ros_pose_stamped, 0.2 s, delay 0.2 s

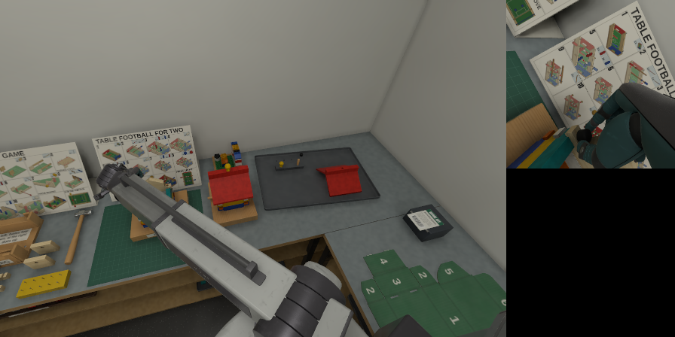R 790 153 154, -4 -26 -96, 100 -9 -1, 0, tips 14 35 122, 16 64 122, 6 33 78, -8 29 70, -17 30 62. Base. Head -36 46. Camera 19 125 912, 56 -40 -72, -58 -81 0
pose: {position: {x: 0.7904, y: 0.1526, z: 0.1536}, orientation: {x: 0.730, y: 0.670, z: -0.104, w: 0.086}}
gripper: {position: 0.0000}
thumb: {thumb_x: 0.0144, thumb_y: 0.0345, thumb_z: 0.1219}
index: {index_x: 0.0155, index_y: 0.0636, index_z: 0.1223}
middle: {middle_x: 0.0065, middle_y: 0.0334, middle_z: 0.0779}
ring: {ring_x: -0.0081, ring_y: 0.0293, ring_z: 0.0700}
little: {little_x: -0.0171, little_y: 0.0304, little_z: 0.0621}
base: {forward: 0.0000, left: 0.0000, turn_left: 0.000}
head: {pan: -0.622, tilt: 0.808}

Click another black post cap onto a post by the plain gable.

pose: {position: {x: 0.7906, y: 0.1527, z: 0.1517}, orientation: {x: 0.730, y: 0.670, z: -0.104, w: 0.086}}
thumb: {thumb_x: 0.0144, thumb_y: 0.0335, thumb_z: 0.1220}
index: {index_x: 0.0156, index_y: 0.0647, index_z: 0.1224}
middle: {middle_x: 0.0064, middle_y: 0.0334, middle_z: 0.0776}
ring: {ring_x: -0.0091, ring_y: 0.0293, ring_z: 0.0700}
little: {little_x: -0.0181, little_y: 0.0304, little_z: 0.0621}
head: {pan: -0.620, tilt: 0.809}
